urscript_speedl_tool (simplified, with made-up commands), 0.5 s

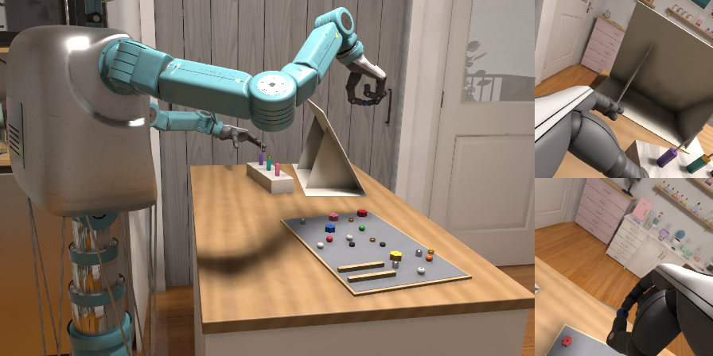R 245 154 1231, -2 99 17, 98 -1 18, 3, tips 18 33 106, 18 59 108, 7 44 64. L -56 368 1757, 48 37 -80, -82 -12 -55, 96, tips 15 12 123, 21 -106 124, 4 -106 125. Base. Camera 463, 0 27 96, 100 -2 0

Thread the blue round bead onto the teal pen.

right: speedl(in_tool([0.212, -0.079, 0.015, 0.06, 0.01, -0.33]), a=5)
right: rq_move(255)
right: set_thumb([0.000, 0.000, 0.000])
right: set_index([0.000, -0.002, -0.001])
right: set_middle([0.000, 0.002, 0.000])
left: speedl(in_tool([0.000, 0.000, 0.000, 0.00, 0.00, 0.00]), a=5)
left: rq_move(0)
left: set_thumb([0.000, 0.000, 0.000])
left: set_index([0.000, 0.000, 0.000])
left: set_middle([0.000, 0.000, 0.000])
set_base([0.000, 0.000, 0.000])
